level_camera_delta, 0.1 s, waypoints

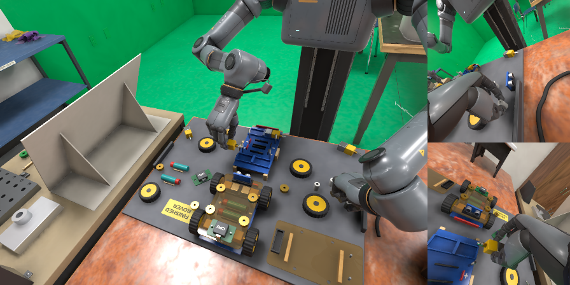R -19 493 508, 1 100 0, -67 1 -75, 8, tips 15 28 123, 25 62 125, 6 44 67, -13 41 59. L 275 562 320, 1 100 5, 17 5 -98, 0, tips 17 -36 123, 25 -59 124, 6 -45 64, -14 -43 56. Camera 595, -8 69 72, 99 12 0

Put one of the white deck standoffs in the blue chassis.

R573502470508494493492t504516495i499484494m500500497r500501498 L501500500500501501501t503487496i499512495m500501501r500500500
